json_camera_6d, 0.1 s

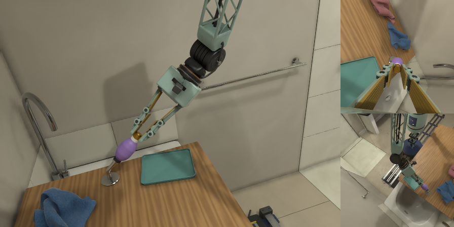R -100 63 903, -64 74 19, -74 -67 11, 25. Base. Camera 638, -14 -87 -48
{"arm": {"position": [-0.100, 0.063, 0.903], "rotation": [-0.210, 0.066, -0.976, -0.736, -0.667, 0.113], "gripper": 0.025}, "base": [0.000, 0.000, 0.000]}

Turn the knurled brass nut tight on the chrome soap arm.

{"arm": {"position": [-0.099, 0.062, 0.902], "rotation": [-0.308, -0.026, -0.951, -0.702, -0.669, 0.245], "gripper": 0.000}, "base": [0.000, 0.000, 0.000]}
